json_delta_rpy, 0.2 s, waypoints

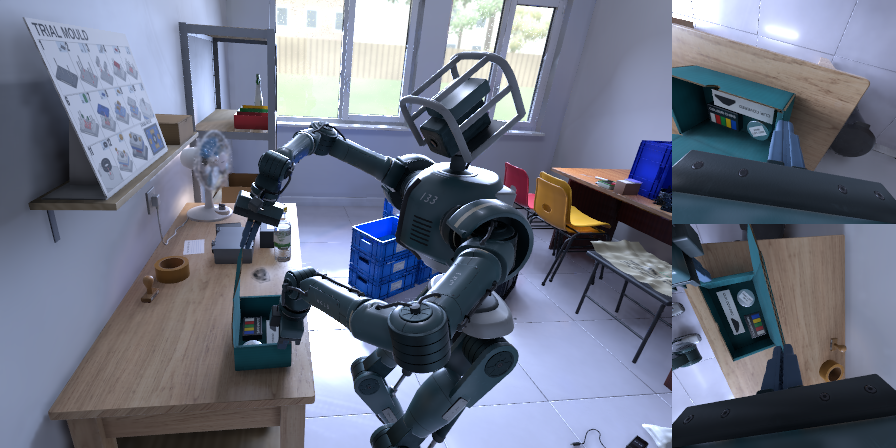R 547 -29 278, 35 0 -94, 94 -2 35, 2. L 465 119 81, 17 -26 -95, 6 96 -26, 0. Base. Camera 512 865 703, -19 -90 -38, -98 19 6

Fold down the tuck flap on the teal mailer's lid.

{"right": {"position": {"x": 0.6, "y": -0.5, "z": -2.0}, "rotation": {"roll": 0.1, "pitch": -0.1, "yaw": -0.1}, "grip": 0.00}, "left": {"position": {"x": -0.2, "y": 0.7, "z": -5.9}, "rotation": {"roll": 0.6, "pitch": 0.4, "yaw": 0.0}}, "base": {"forward": -0.1, "left": 0.4, "turn_left": 0.0}}
